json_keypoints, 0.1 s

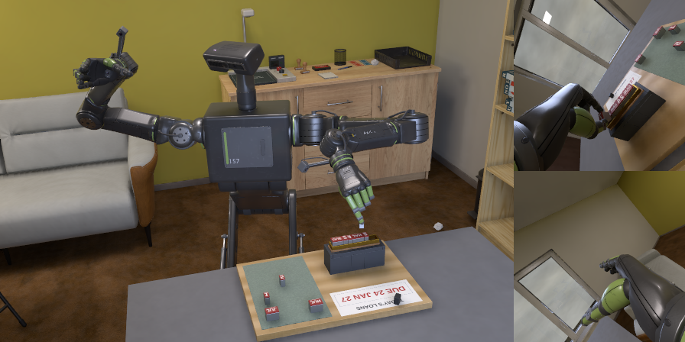R 380 -316 526, 83 55 -2, 54 -81 22, 96, tips 15 -12 123, 21 106 124, 4 106 125, -13 107 122, -28 104 102. L 475 324 140, 28 35 -89, -95 -4 -31, 5, tips 15 -33 124, 16 -61 125, 6 -45 63, -10 -42 56, -22 -41 51. Base. Camera 1630 185 820, -90 -9 -42, -7 100 -6
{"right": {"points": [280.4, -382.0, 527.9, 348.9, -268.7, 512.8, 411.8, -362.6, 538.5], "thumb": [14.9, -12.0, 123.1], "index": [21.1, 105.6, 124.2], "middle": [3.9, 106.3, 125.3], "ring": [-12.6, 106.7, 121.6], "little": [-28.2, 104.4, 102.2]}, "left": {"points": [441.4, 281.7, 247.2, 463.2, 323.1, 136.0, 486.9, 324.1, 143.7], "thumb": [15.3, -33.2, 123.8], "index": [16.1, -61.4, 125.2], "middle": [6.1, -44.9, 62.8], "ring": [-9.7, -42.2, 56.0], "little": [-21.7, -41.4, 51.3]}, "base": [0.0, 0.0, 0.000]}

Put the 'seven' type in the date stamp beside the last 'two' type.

{"right": {"points": [280.6, -382.1, 527.9, 349.0, -268.7, 512.7, 412.0, -362.7, 538.5]}, "left": {"points": [453.0, 285.9, 246.8, 473.2, 331.2, 137.1, 491.7, 334.9, 143.9], "thumb": [16.1, -43.6, 120.8], "index": [17.4, -51.2, 122.1], "middle": [6.1, -45.0, 62.8], "ring": [-9.8, -42.4, 55.7], "little": [-21.3, -41.4, 51.3]}, "base": [-0.1, 0.0, 0.000]}
